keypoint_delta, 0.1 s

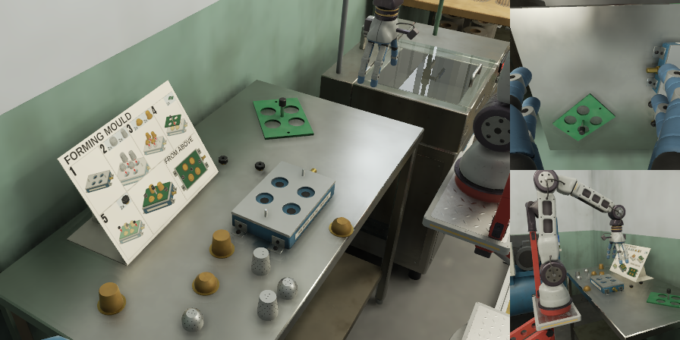R 337 690 1386, 0 100 0, -52 0 -85, 126, tips 18 -74 147, 18 74 147, -18 74 147, -18 -74 147. Base. Camera 981, 0 60 80, 100 0 0

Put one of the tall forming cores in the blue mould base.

R500500500500500500500500500 B500532500
